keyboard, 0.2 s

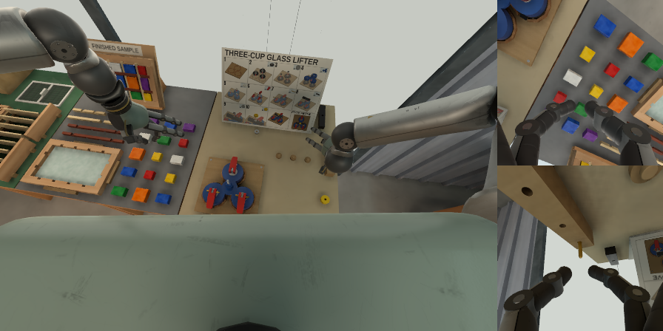R 342 640 391, 36 68 64, -87 0 50, 19, tips 0 -20 145, 23 102 129, 0 18 146, -23 103 129. L -315 500 327, 0 100 0, -95 0 -31, 10, tips 0 15 145, 23 -102 129, 0 -13 146, -23 -102 129. Base. Camera 722, 0 91 42, 100 0 0

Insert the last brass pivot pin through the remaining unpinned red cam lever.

R> a1 L> a1
